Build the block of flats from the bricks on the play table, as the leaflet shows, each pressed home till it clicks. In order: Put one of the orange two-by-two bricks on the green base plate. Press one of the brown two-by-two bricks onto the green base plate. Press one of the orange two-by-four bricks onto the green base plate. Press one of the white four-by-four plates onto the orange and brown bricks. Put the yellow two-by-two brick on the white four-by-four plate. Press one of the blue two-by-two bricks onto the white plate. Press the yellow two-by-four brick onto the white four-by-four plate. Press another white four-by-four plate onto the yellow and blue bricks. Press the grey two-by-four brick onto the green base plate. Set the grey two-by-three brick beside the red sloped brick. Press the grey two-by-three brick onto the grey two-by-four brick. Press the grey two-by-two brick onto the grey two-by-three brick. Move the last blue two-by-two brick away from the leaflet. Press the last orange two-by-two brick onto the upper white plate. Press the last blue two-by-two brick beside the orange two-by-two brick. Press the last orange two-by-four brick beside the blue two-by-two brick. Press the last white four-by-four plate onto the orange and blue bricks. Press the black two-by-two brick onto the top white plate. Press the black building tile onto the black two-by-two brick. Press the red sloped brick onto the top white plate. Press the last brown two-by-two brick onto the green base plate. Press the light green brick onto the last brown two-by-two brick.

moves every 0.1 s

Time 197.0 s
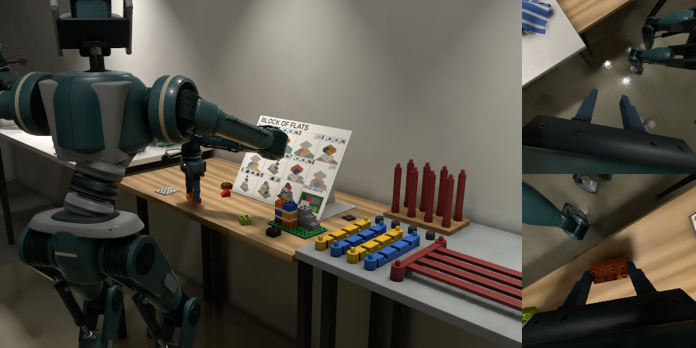C516 R442638660500600500456500590062e507586623 L289569693534594499496500400040e260554629

R518484492
R531485486
R540485481
R544484478
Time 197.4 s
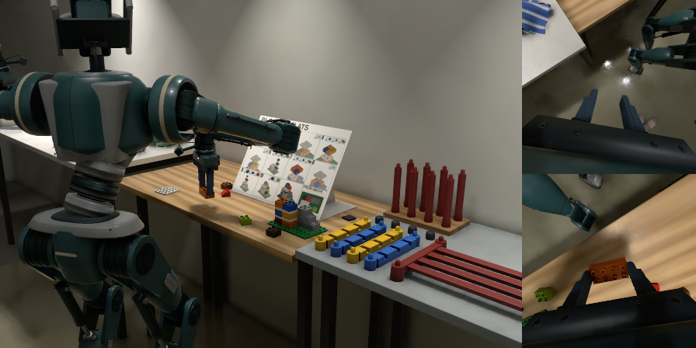C516 R456632653500600500456500590062e516579612 L289569693534594499496500400040e260554629

R545483477500499500500
R545483477500496500500
R544483477500493499500
R544483476500491499500
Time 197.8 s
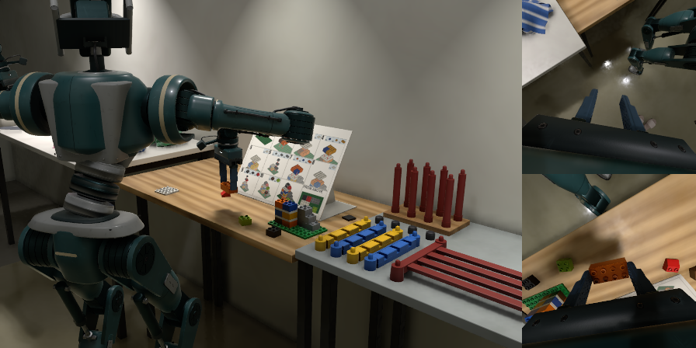C516 R473625645500600500451499587062e524567589 L289569693534594499496500400040e260554629

R544483476500490500500
R545485476499490500500
R546487476499490500500
R547491476500492500500
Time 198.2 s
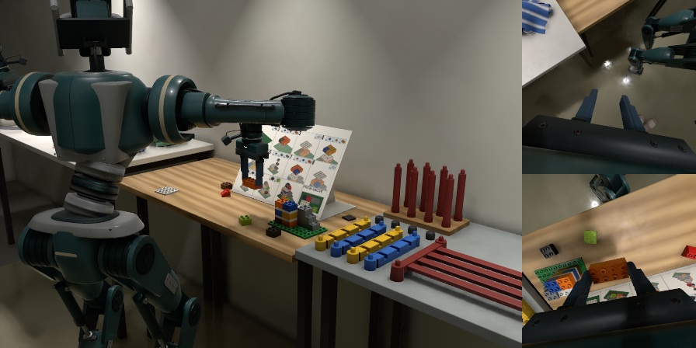C516 R495618633500600500438500578062e522553566 L289569693534594499496500400040e260554629

R548495477500495500500
R549501479500497499500e486484469
R548505481e489490478
R543509483e492493485
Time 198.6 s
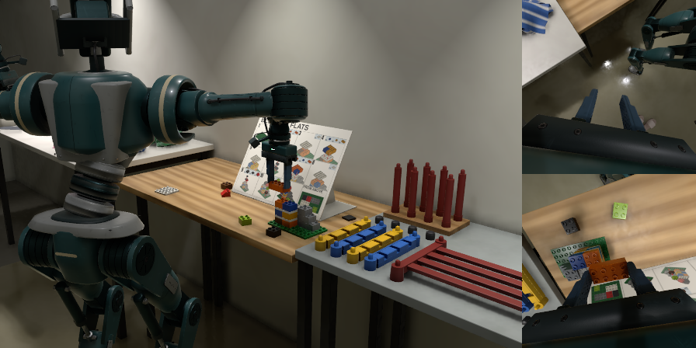C516 R515619624500600500435500576062e516545552 L289569693534594499496500400040e260554629

R536512487
R523515492
R513513496
R505510498
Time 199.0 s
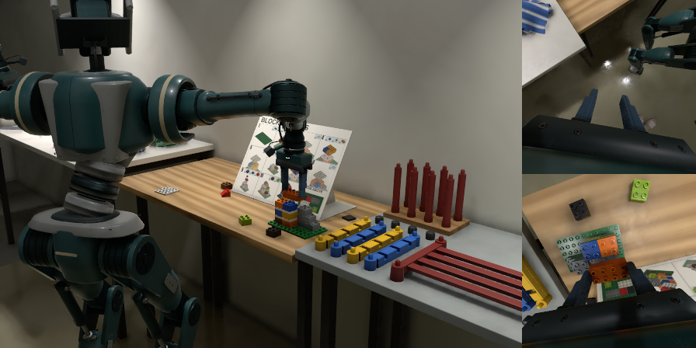C516 R524624621500600500435500576062e515544550 L289569693534594499496500400040e260554629

R501507499
R499505500
hold
R500501500
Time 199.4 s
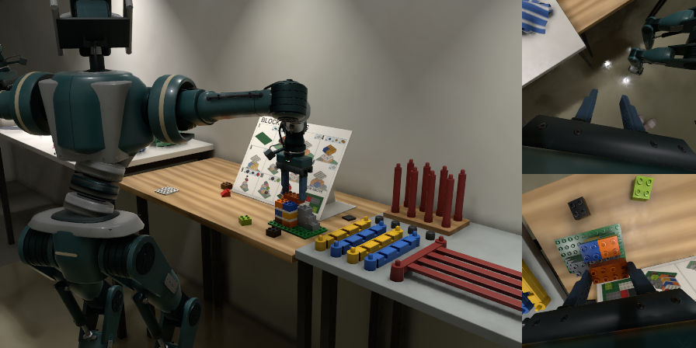C516 R524626620500600500435500576062e516544551 L289569693534594499496500400040e260554629

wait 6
R500501498
R499501496
R498501494
R499502494500499500500
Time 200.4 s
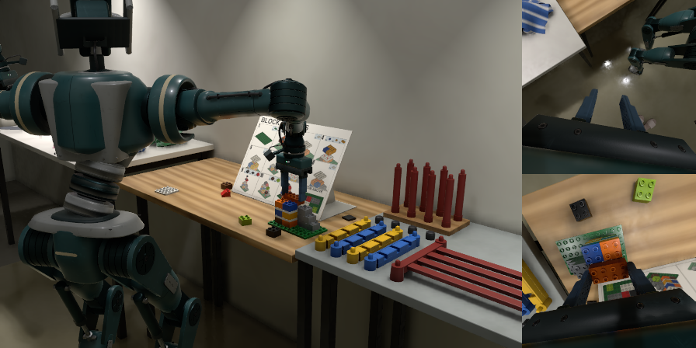C516 R524627619500600500435500576062e515543550 L289569693534594499496500400040e260554629

R500503496
R500504499
R500503500
R500502501
